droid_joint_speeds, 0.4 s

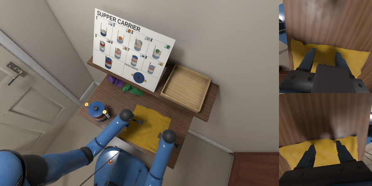R joints -7 3 107 0 -109 -84, 448 -171 43, 2 0 -100, -100 -2 -2, 60. L joints -19 4 105 0 -108 110, 439 93 44, 2 -1 -100, 100 3 2, 60. Torso joints 692. Base. Camera 293 -51 1037, 36 17 -92, 47 -88 2

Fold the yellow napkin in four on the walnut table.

[0.02, 0.14, -0.27, 0.00, 0.10, -0.02, 0.36, 0.04, 0.13, -0.26, 0.00, 0.10, -0.04, 0.36, 0.000, 0.000, 0.000, 0.000]
